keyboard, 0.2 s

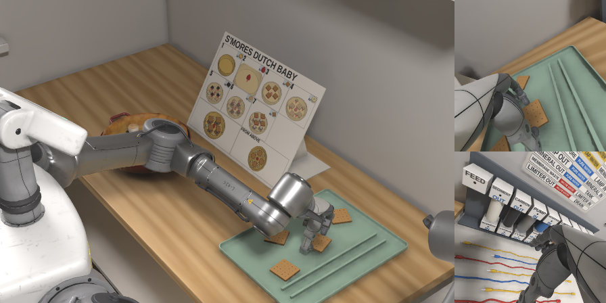R 437 927 850, 0 100 0, 97 0 24, 104, tips 9 -10 133, 25 112 135, 7 113 135, -11 113 131. L 197 1145 1276, 0 100 0, -57 0 -82, 28, tips 14 -19 124, 17 -80 123, 7 -47 73, -11 -44 65. Base. Camera 1163, -1 57 82, 100 1 0

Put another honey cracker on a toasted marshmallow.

L> r12 x15 middle 0 0 -1 ring 0 -1 -1
